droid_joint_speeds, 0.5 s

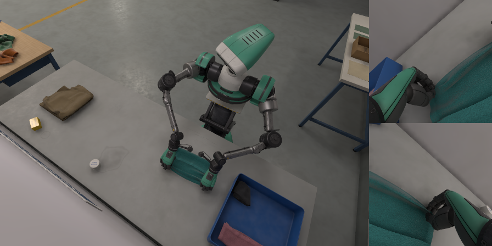R joints 105 24 -123 79 63 -44 75, 639 -95 17, 0 0 -100, 100 0 0, 2, tips 17 43 122, 21 61 125, 4 59 125, -12 56 121, -28 58 109. L joints 69 35 -70 83 41 -65 51, 631 143 17, -2 0 -100, -100 -1 2, 0, tips 17 -43 122, 21 -58 125, 4 -57 124, -12 -53 122, -28 -55 109. Torso joints 240. Base. Camera 1018 168 1161, -51 -25 -82, -50 86 5

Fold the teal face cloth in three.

[0.00, 0.00, 0.00, 0.00, 0.00, 0.00, 0.00, 1.00, 0.000, 0.000, 0.000, 0.000, 0.000, 0.000, -0.001, -0.002, 0.001, 0.000, 0.000, 0.000, 0.000, 0.000, 0.000, 0.02, 0.03, 0.02, 0.08, -0.03, -0.03, 0.03, 1.00, -0.001, 0.007, 0.002, 0.001, -0.002, 0.001, 0.000, 0.000, 0.000, 0.000, 0.000, 0.000, 0.000, 0.000, 0.000, 0.000, 0.000, 0.000, 0.000]
